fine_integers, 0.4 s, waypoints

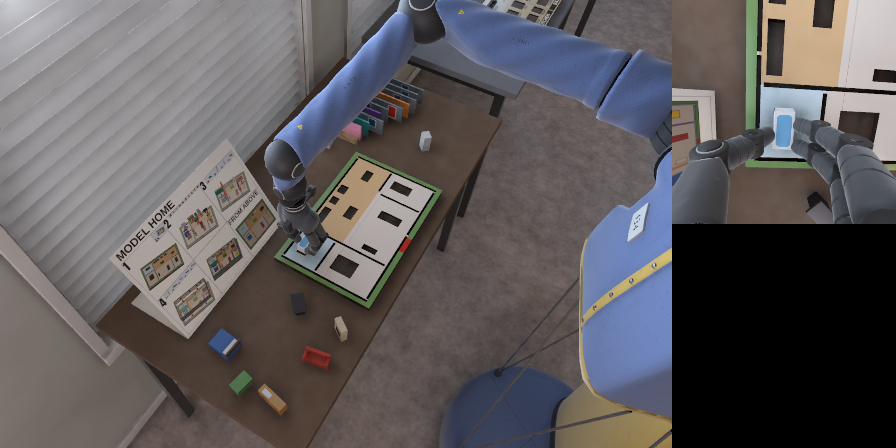R 805 -153 57, -7 -7 -100, -96 28 4, 21, tips 0 -23 176, 15 20 177, -15 20 178. Base. Camera 526 592 1285, 14 -55 -82, -97 -26 1
80549,-15306,5694,18335,-24355,232,2057,0,-2287,17557,1517,2028,17743,-1517,2013,17762,0,0,0

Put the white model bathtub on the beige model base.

80702,-15228,4944,18220,-24366,176,606,0,292,16386,1517,25,16918,-1517,13,16938,-12,10,-2
